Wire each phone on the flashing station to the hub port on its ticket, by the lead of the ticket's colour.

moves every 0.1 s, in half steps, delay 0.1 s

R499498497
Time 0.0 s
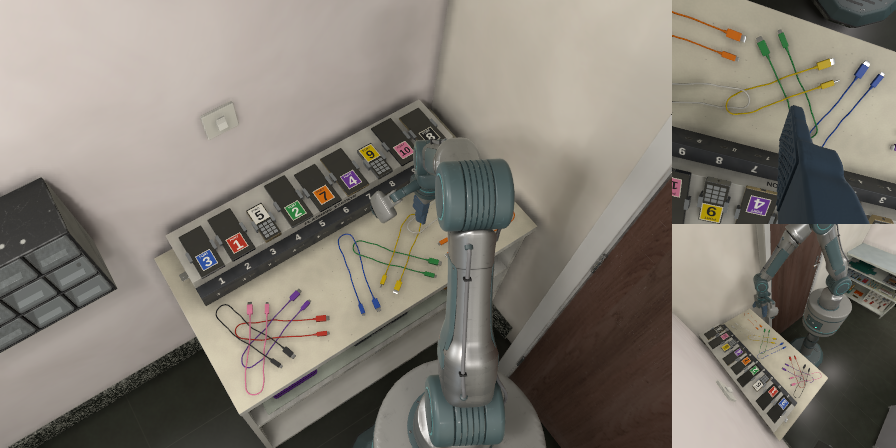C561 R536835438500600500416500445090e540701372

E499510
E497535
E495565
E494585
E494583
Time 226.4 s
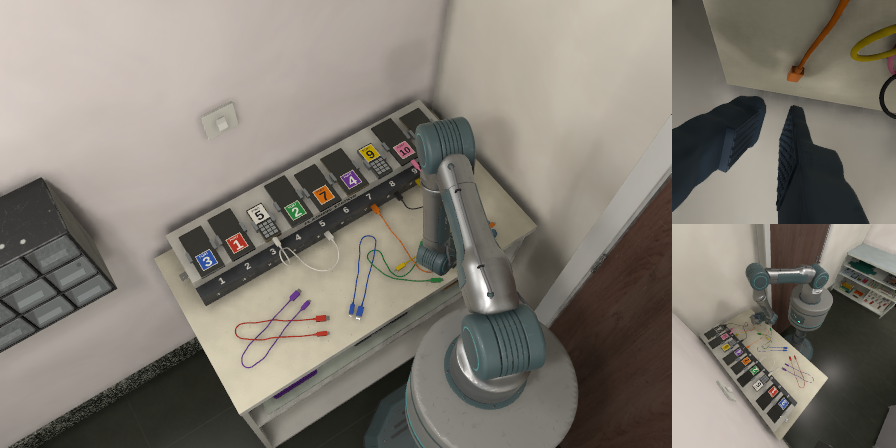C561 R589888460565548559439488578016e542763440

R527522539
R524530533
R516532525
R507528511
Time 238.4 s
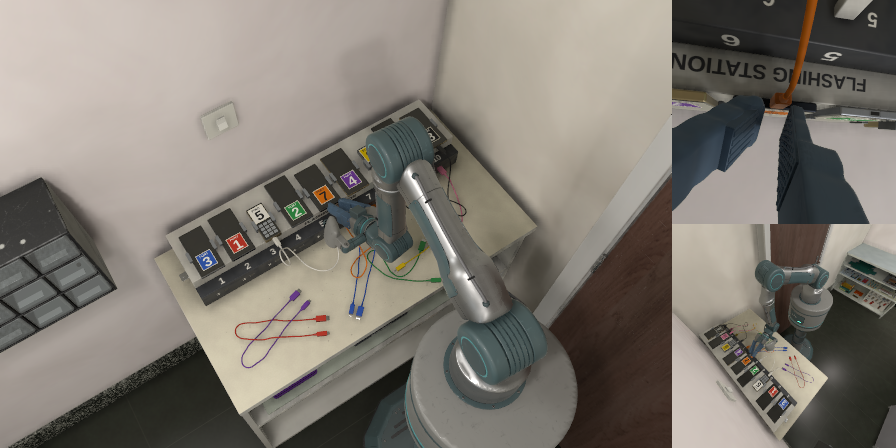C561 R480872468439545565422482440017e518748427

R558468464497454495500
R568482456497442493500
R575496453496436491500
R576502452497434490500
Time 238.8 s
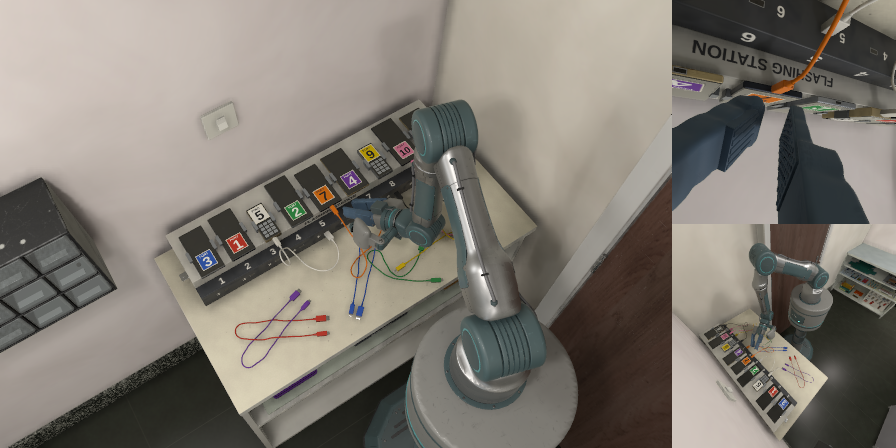C561 R492867461423549541445483418017e539740432

R578502452499434492500
R579504450501434490500
R580504450501434489500
R580504452501434488500
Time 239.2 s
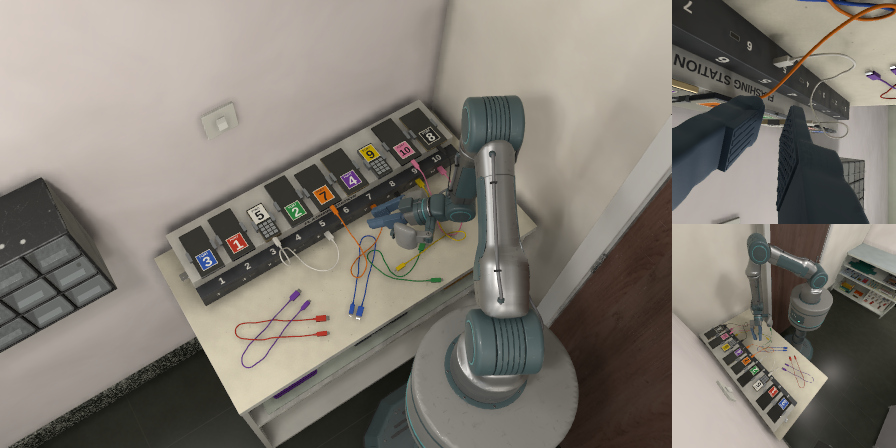C561 R507868451415553504486485402017e561739434

R579508453502434490500
R578512455503434491500
R568528460505438491500
R546548473504448493500
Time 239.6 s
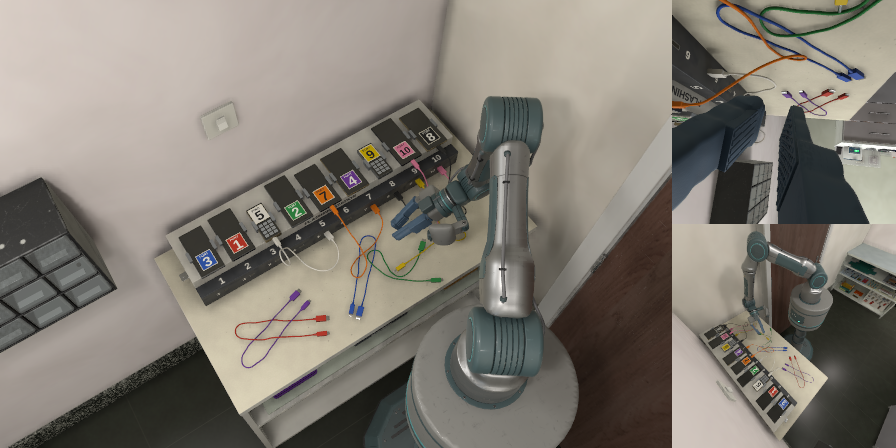C561 R523870442425558468530487406017e570740435

R524556481503460494500
R510546490502474496500
R502526494502488498500
R500510496
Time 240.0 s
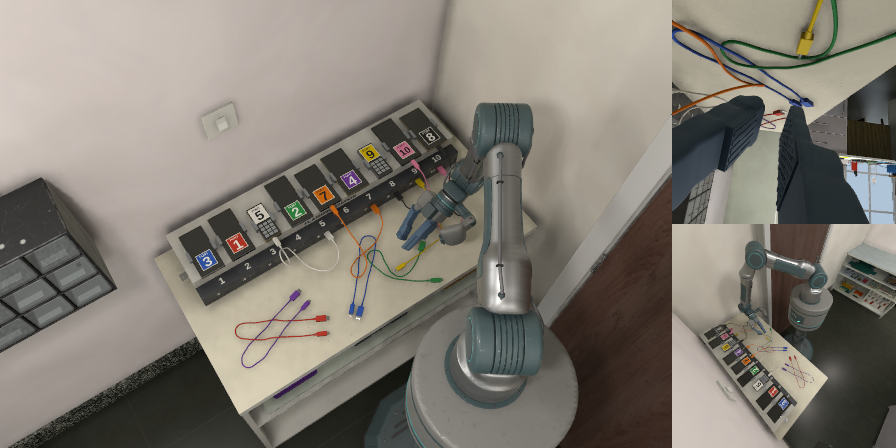C561 R528880439437561452552487416017e568749439

hold
hold
R501508496498498502500
R503520494495496507500
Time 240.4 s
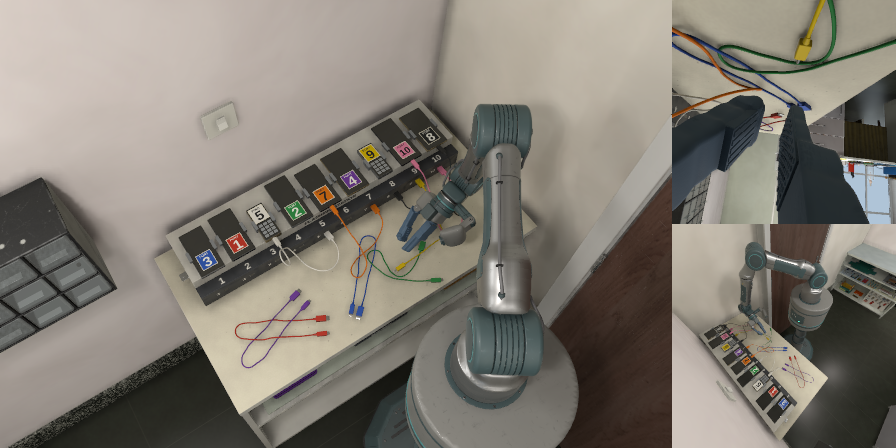C561 R528881439437561452553487416017e568750439

R505536491492496513500
R503544486490496515500
R492542473493498512500
R482534466496498506500
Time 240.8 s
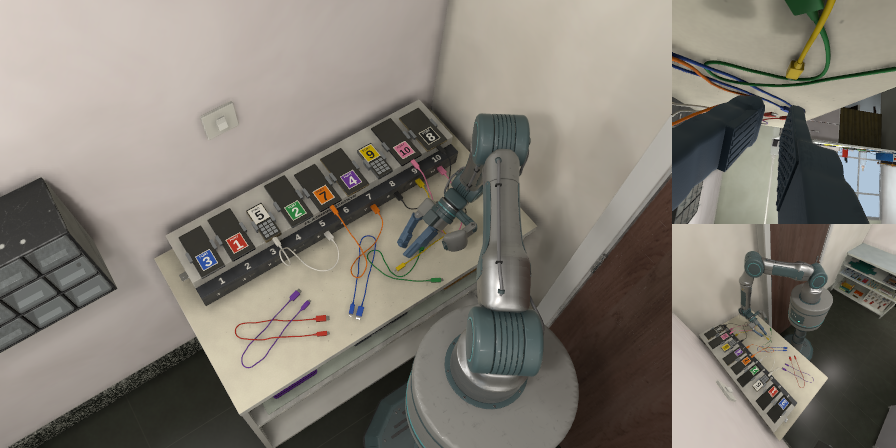C561 R529889437434552446556487418017e570762442

R480532467
R488532477
R495528489
R498520496
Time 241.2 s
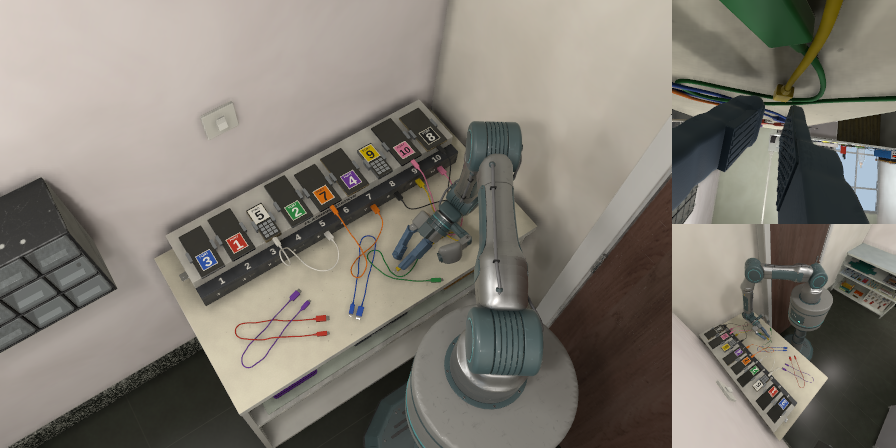C561 R526896432433550445557487419017e568769443

R498512500
R498506500
hold
R498504500
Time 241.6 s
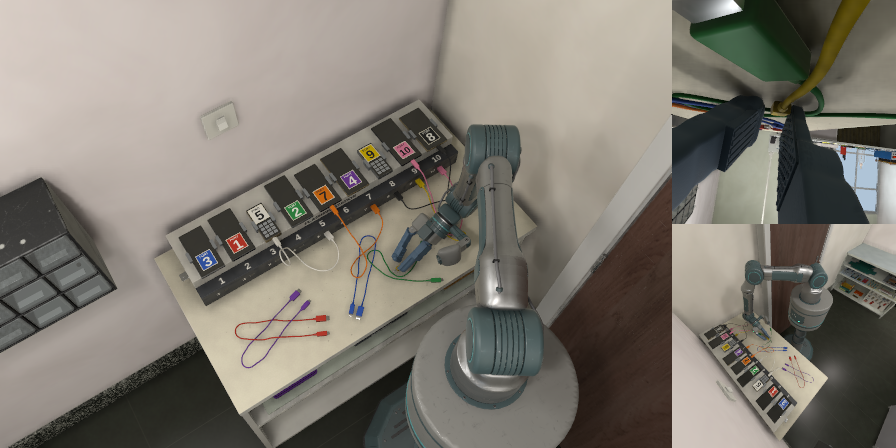C561 R526898432433550445557487419017e568772444

R498504500502500500483
hold
hold
hold
hold
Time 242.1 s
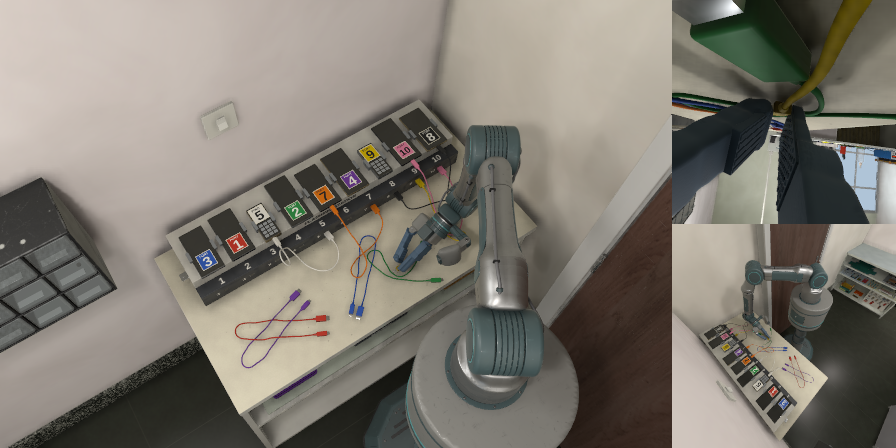C561 R526898432433550445557487419010e568773444

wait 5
R498502500
R498498500
R498490500
R500480498
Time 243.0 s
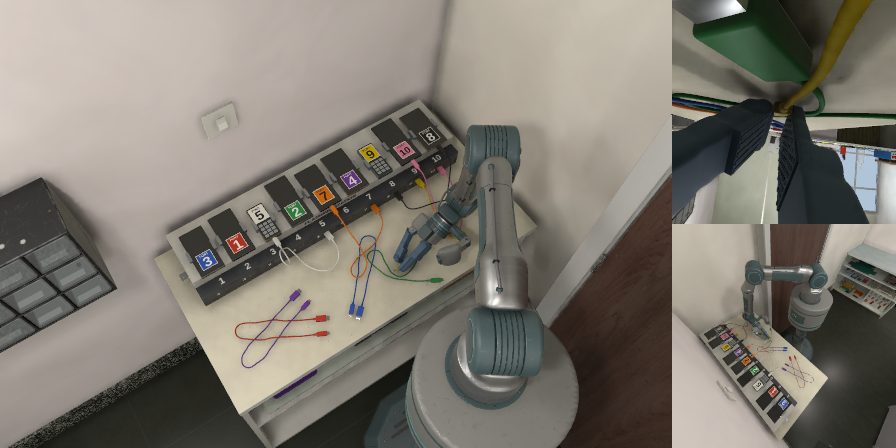C561 R526898432433550445557487419010e568773444

R500472496
R500468496
R500474498
R500486498
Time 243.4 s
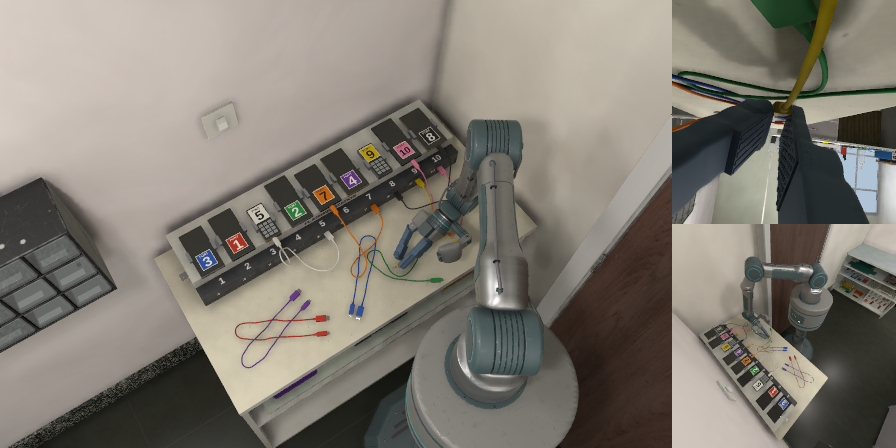C561 R526893432433551445557488419010e568768443

hold
hold
R500484498498506500500
R498468498498510500500
R498444498498518500500
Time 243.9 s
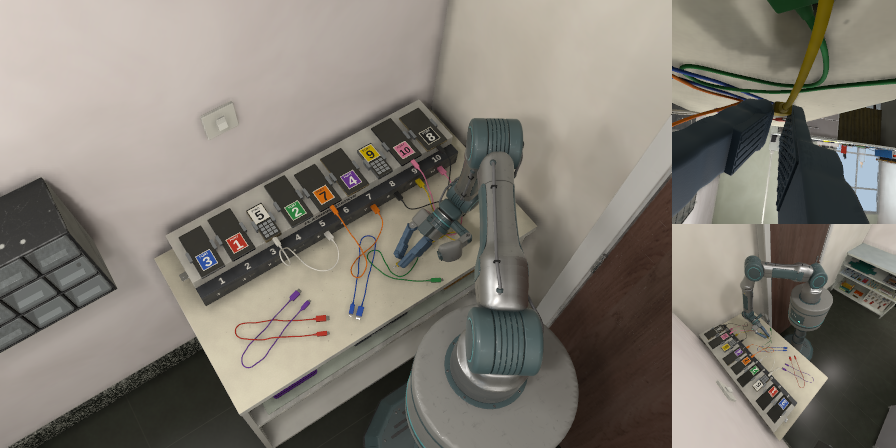C561 R526891432433550446556487418010e569766443

R498428500498526498500
R497410507498534498500
R496406516496542499500
R495426540494550502500
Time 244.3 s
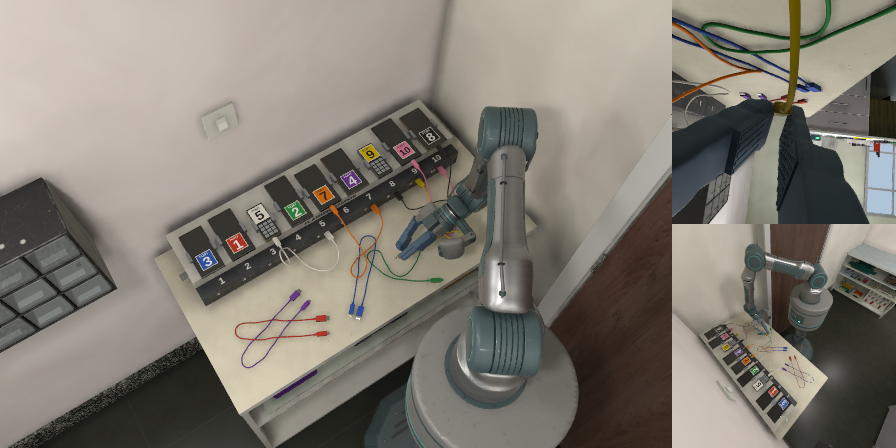C561 R525877433425551458541485410010e572751439

R497454563493558503500
R497478582492562503500
R497490589493562504500
R497496589495562504500
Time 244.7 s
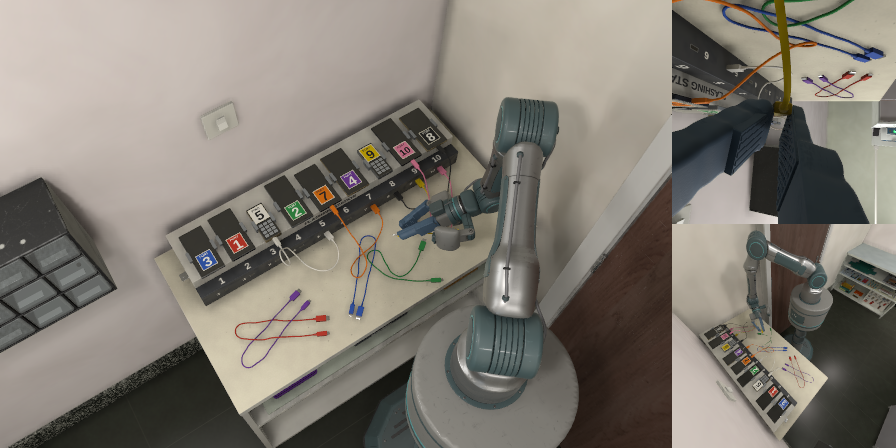C561 R524867446414549488503481402010e578741434

R498498591495564504500
R500498590496564505500
R499498589497564506500
R499500590498564506500
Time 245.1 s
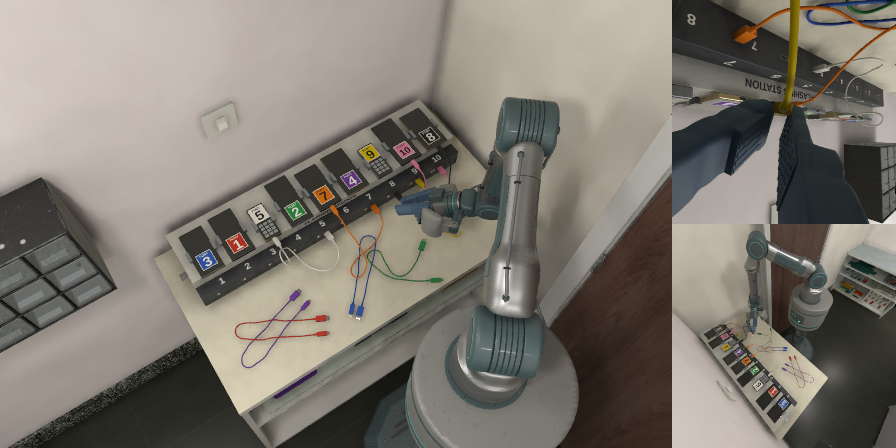C561 R524866465415547524461476411010e577741435

R498504587497562506500
R492514575500554506500
R485524561500542504500
R481520542501526502500
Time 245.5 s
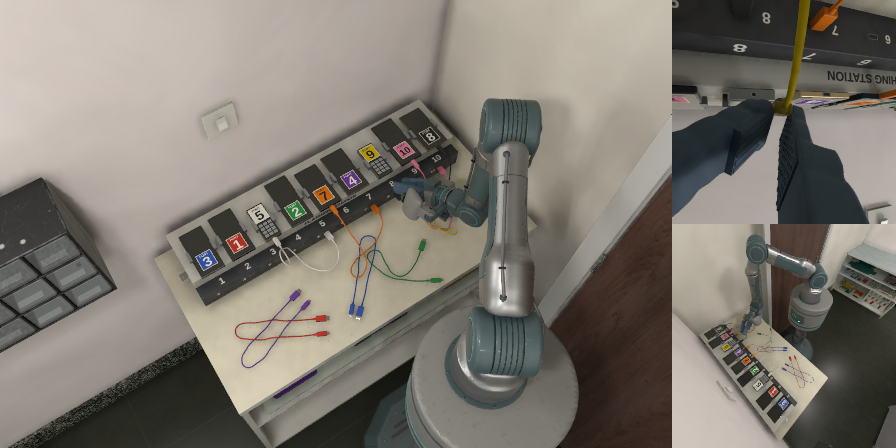C561 R524868483430545556430471435010e569744437

R482508527
R489500511
R496498501500500500500
hold
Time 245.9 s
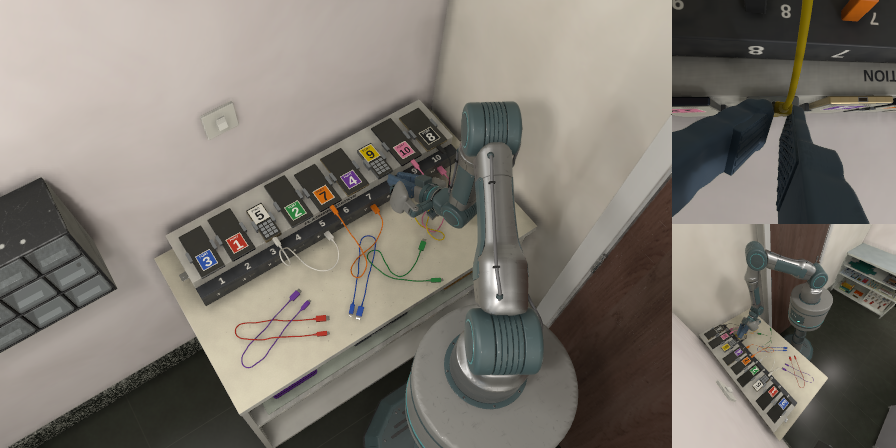C561 R521871490437544564423471444010e563747438

hold
hold
R494502499
R493508501499500498500
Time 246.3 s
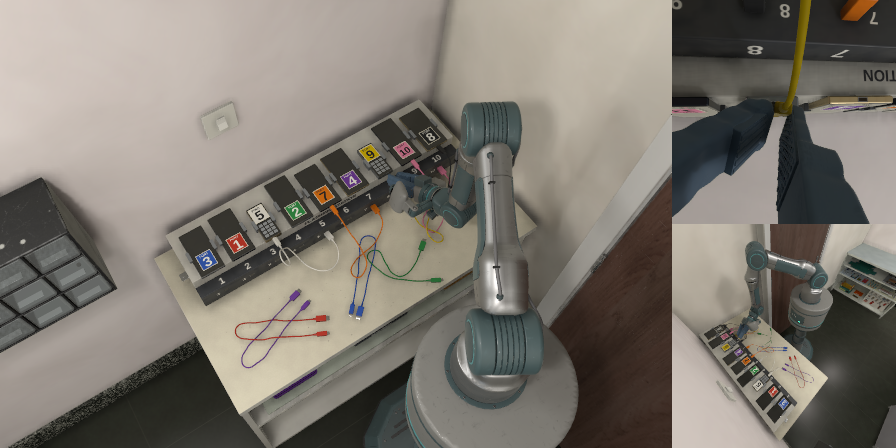C561 R521871489437544564423471444010e562747438

R493510501
R497506500499498498500
R498502501
R500498503
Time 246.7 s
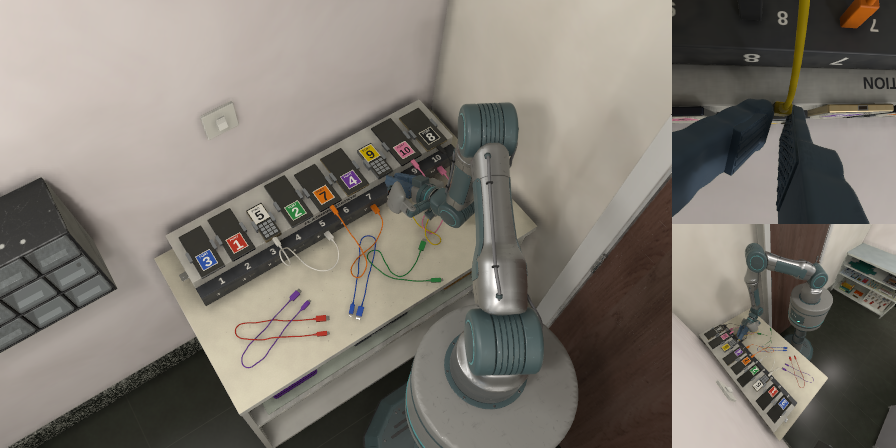C561 R520873490437545563423471443010e561749439

R495496504498500501500
R495496503500500503500
R501496504500500503500
R504498505
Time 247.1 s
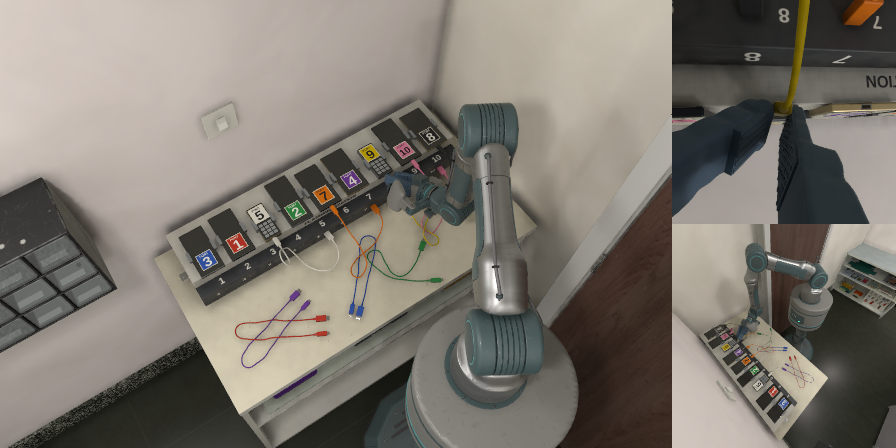C561 R519873491436545562423469444010e561749439

R499498506
R493498498
R493498500502502499500
R492496503502500496500
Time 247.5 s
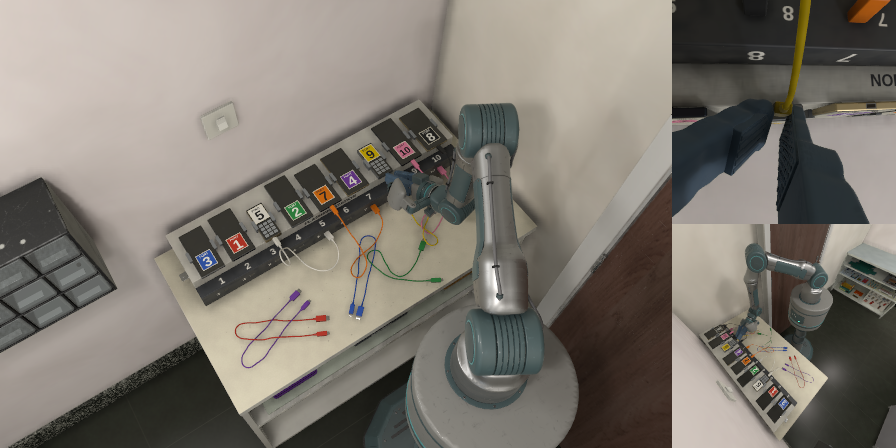C561 R519873492436545563423469444010e561749439

R492496506
R491496509
R490496510
R488496511
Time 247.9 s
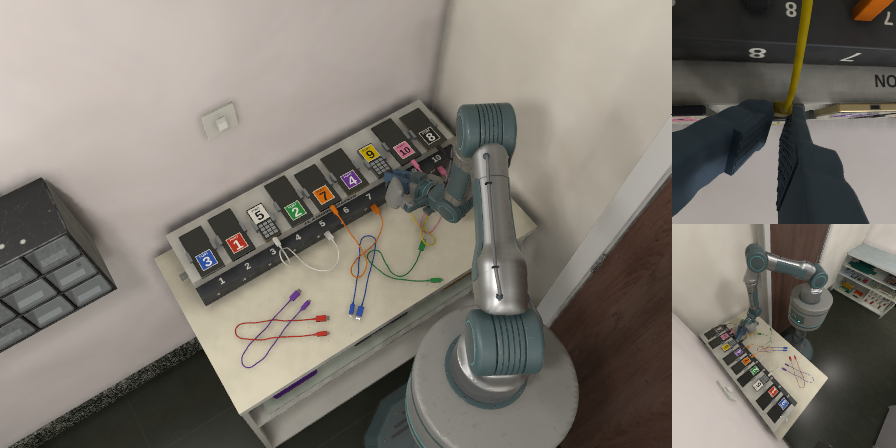C561 R519873493437546563423471444010e560749439

R486496515
R484496518
R485496520
R481496522
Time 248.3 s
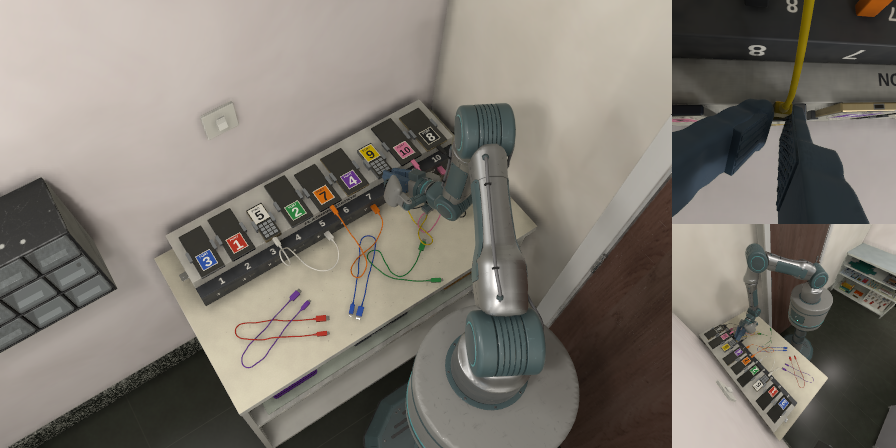C561 R518874494438547562422470444010e559749438

hold
R481494522
R482496523
R485498521
R491496512
R497496502
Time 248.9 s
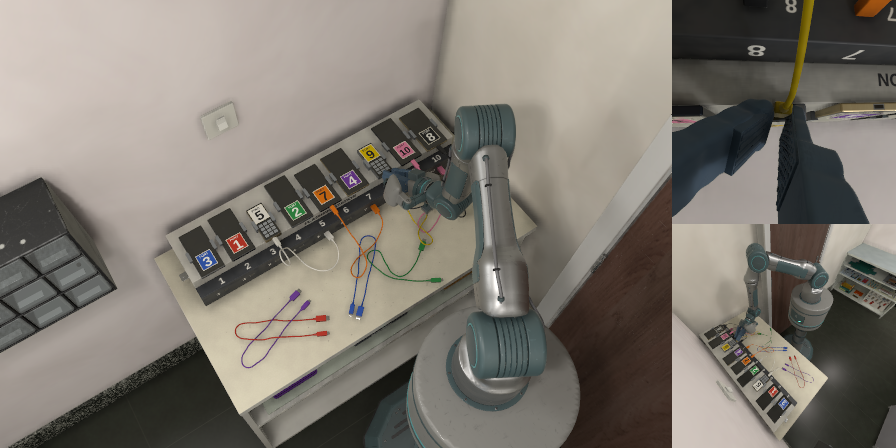C561 R518874494438548562422470445010e559749438

R498496497
R499496496
R499496496
hold
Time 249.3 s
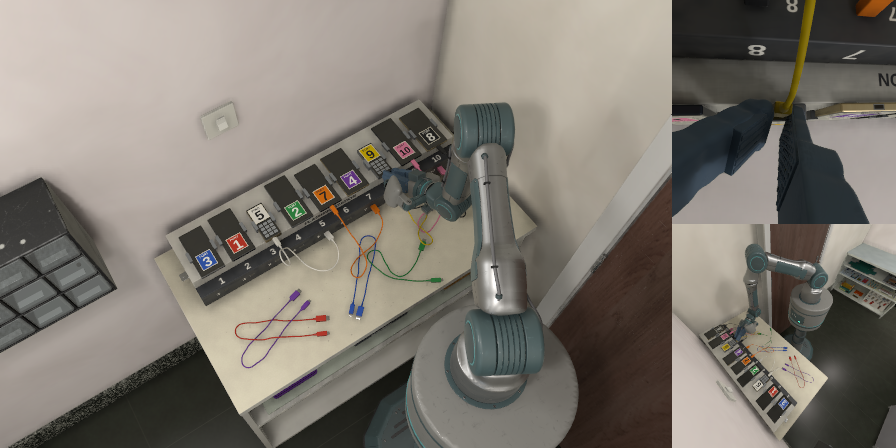C561 R518874494437546563422471444010e559749439

hold
hold
R499496496501500502510
R499496496501500502507
hold
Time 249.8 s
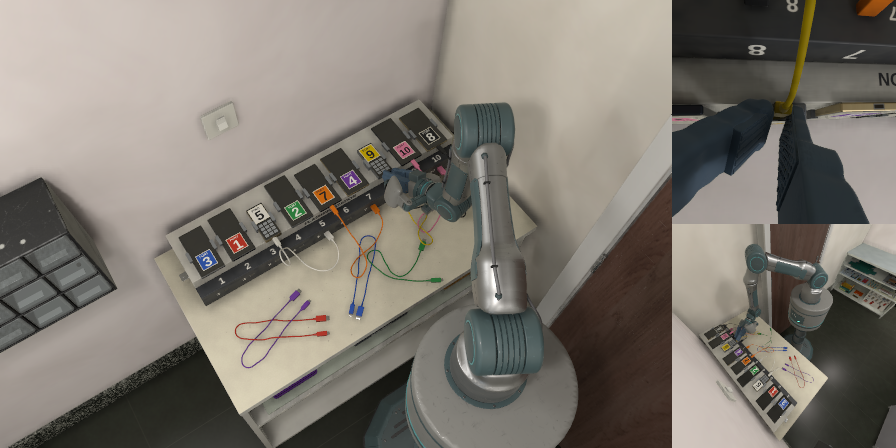C561 R518874494437545563423471444012e559749439

hold
hold
R499498496
R499496496500500500503
R508488494496502498500
